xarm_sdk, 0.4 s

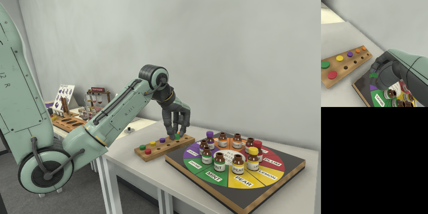R 478 211 114, -1 1 -100, 77 64 0, 14, tips 19 38 148, 32 68 149, 7 74 150, -14 52 67. Base. Camera 307 -401 384, 19 95 -24, 97 -22 -8
arm.set_servo_cartesian([478.3, 211.3, 114.0, 179.9, -0.6, 129.6])
arm.set_gripper_position(104)
arm.move_thumb(19.3, 37.8, 148.1)
arm.move_index(32.1, 67.8, 149.4)
arm.move_middle(6.6, 74.2, 149.7)
arm.move_ring(-13.6, 52.0, 67.4)
base.move(0.0, 0.0, 0.0)

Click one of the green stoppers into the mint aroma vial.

arm.set_servo_cartesian([534.2, 128.6, 128.0, 179.9, -0.1, 120.3])
arm.set_gripper_position(0)
arm.move_thumb(23.4, 71.1, 135.2)
arm.move_index(28.2, 52.9, 143.2)
arm.move_middle(6.7, 56.2, 141.7)
arm.move_ring(-13.6, 51.4, 67.4)
